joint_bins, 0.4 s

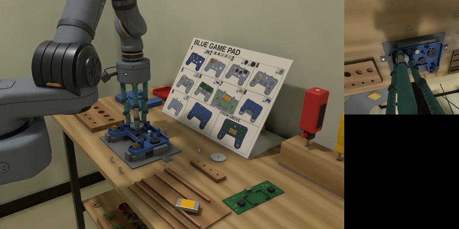R joints 12 -62 34 116 -12 37 -1, 431 213 51, 0 -4 -100, 69 -72 3, 41. Torso joints 695. Base. Camera 135 -668 486, 39 82 -41, 90 -43 0

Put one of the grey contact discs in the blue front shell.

127 129 128 127 128 130 127 111 128 128 128 128
